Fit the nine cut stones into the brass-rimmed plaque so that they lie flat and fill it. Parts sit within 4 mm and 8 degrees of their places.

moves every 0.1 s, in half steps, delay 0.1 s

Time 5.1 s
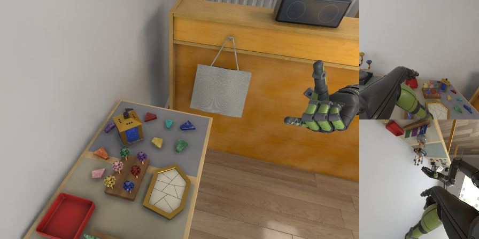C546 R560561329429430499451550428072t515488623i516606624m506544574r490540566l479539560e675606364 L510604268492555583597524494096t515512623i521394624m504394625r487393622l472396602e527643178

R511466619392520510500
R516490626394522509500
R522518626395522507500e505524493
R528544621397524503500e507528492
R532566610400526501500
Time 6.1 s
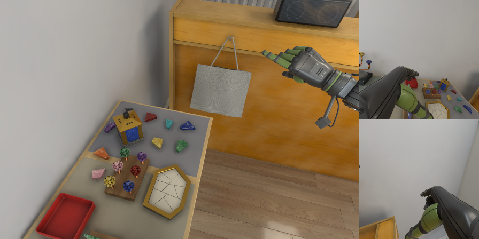C546 R576588389463539584423436496072t515488623i516605624m506544574r490540566l479539559e680618360 L510604268492555583597524494096t515512623i521394624m504394625r487393622l472396602e527643178

R557596510434528489500e514506492
R556588499442526488500e514502492
R554578490446524487500e512500493
R551566484453522486500e508498494
R548558480460520486500e511498494
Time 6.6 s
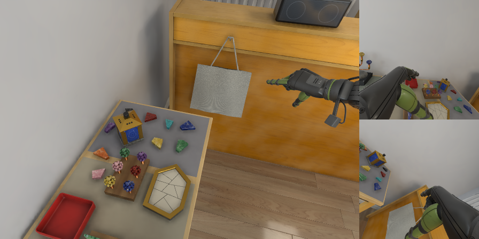C546 R593617389489586550423461551072t515488623i516606624m506544574r490540566l479539559e684622356 L510604268492555583597524494096t515512623i521394624m504394625r487393622l472396602e527643178

R542548479466518486500e512496496
R536536478471514490500e509496495
R531526481478512492500e507498497
R523516484484508493500
R517510489491504495500
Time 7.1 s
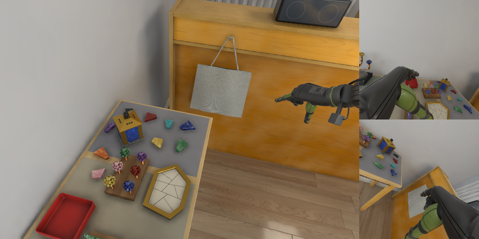C546 R603628383502596527428483567072t515488623i516606624m506544574r490540566l479539559e686622355 L510604268492555583597524494096t515512623i521394624m504394625r487393622l472396602e527643178

R508502494495502497500
R502500496
hold
hold
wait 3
R502494496
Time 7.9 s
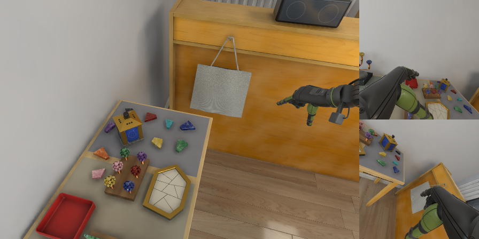C546 R604629383504597525428486568072t515488623i516606624m506544574r490540566l479539559e686622355 L510604268492555583597524494096t515512623i521394624m504394625r487393622l472396602e527643178

hold
R502494496
R502496496
hold
hold
B502497504
